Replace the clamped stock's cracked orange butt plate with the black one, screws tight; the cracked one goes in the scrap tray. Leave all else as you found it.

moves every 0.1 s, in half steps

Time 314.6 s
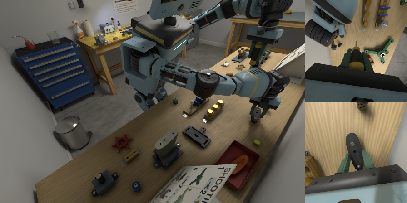C540 R625644377500600499577499437036e548586375 L614580409500600500448500585029e608533485

R434442467501554502500e439480418
R411442457503568500500e420480405
R397442451503582500500
R385452445501592502500
R381466443501596502500
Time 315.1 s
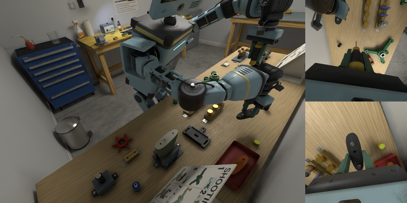C540 R601629366501600500522500403036e526583352 L614580409500600500448500585029e608533485

R378474440501598502500e384496435
R378474440501598502500e382492445
R376474441501598502500e380490456
R376476441501598502500e379490467
R376474441501600502500e375488478
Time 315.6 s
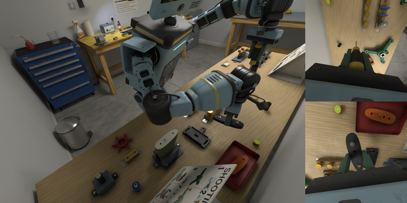C540 R568622350501600500437500422036e494581338 L614580409500600500448500585029e608533485

R376476441501600502500e375486488
R376476441501598502500e374478496
R376476441501598502500
R378474440501598502500
R378472440498598501500
